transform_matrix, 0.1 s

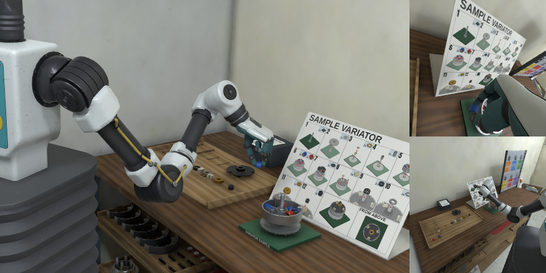R 484 -432 161, 2 -4 -100, 41 -91 5, 3, tips 15 34 124, 16 58 125, 7 45 63, -10 42 56, -22 42 51. Base. Camera -976 -1015 761, 84 44 -32, 47 -88 4
matrix: 0.912 0.410 0.018 0.484 0.411 -0.911 -0.043 -0.432 -0.001 0.047 -0.999 0.161; gripper: 0.003; thumb: 0.015 0.034 0.124; index: 0.016 0.058 0.125; middle: 0.007 0.045 0.063; ring: -0.010 0.042 0.056; little: -0.022 0.042 0.051
base: 0.000 0.000 0.000

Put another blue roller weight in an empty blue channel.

matrix: 0.912 0.410 0.018 0.485 0.410 -0.911 -0.044 -0.431 -0.002 0.048 -0.999 0.161; gripper: 0.000; thumb: 0.016 0.045 0.121; index: 0.017 0.049 0.122; middle: 0.007 0.045 0.064; ring: -0.011 0.042 0.057
base: 0.000 0.000 -0.097
